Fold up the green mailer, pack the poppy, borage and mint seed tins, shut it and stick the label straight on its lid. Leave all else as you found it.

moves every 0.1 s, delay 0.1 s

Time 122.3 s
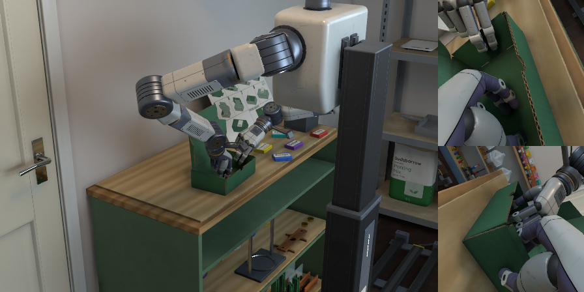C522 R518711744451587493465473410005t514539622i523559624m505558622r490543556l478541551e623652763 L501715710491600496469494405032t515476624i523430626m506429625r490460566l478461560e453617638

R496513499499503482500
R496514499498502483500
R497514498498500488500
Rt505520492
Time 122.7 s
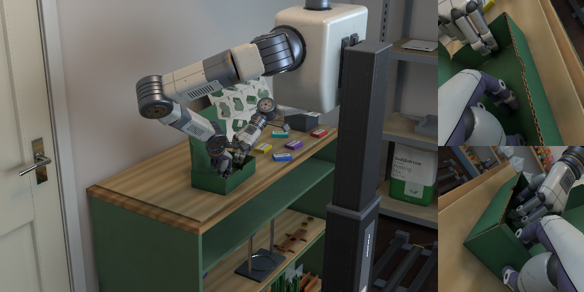C522 R518712745467594494457480412003t513541621i523559624m507559623r490543556l478541551e619652767 L501715710491600496468494405031t515476624i523431626m506429625r490460566l478461560e453617638

Li501500500
hold
hold
R499514497496500492500 Li501500501
R499515497493500487500
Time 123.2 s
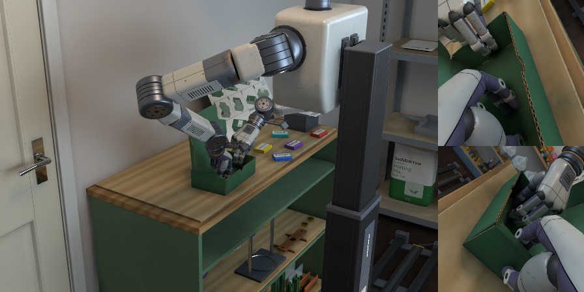C522 R518712745470595494457481412003t513541621i523559624m507559623r490543556l478541551e617652767 L501715710491600496469494405031t515476624i523430625m506429625r490460566l478461560e453617638

R499516497491499485500
R500517498490499486500
R500517498491499489500 Li501501501
hold
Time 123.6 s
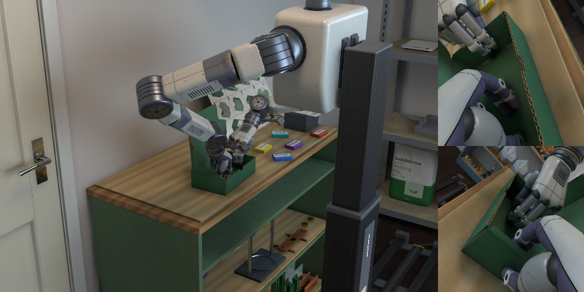C522 R518711744482597485454478414004t512539622i522558624m507558623r490544556l478541551e612652769 L501715710491600496469494405032t515476624i523429625m506429625r490460566l478461560e453617638

hold
hold
hold
Li502501501
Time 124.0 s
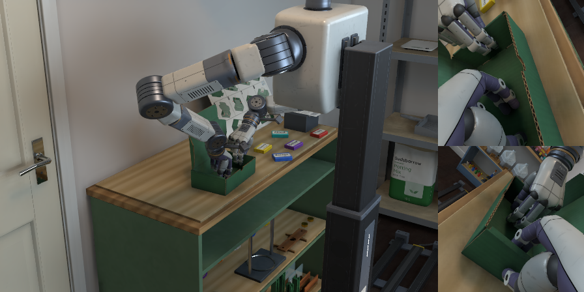C522 R518711744484597482455477414004t511539622i522558624m507557623r490544556l478541551e611653769 L501715710491600496469494405031t515476624i524430625m506429625r490460566l478461560e453617638

hold
L496510494
L496498493
L498482493497500503500i501502501
